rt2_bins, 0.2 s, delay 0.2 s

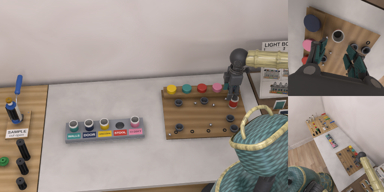R 587 -468 120, 1 2 -100, -86 51 0, 60. Base. Camera -207 633 1551, 54 -39 -75, -59 -81 0

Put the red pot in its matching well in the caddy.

0 126 123 125 128 128 128 118 128 128 128
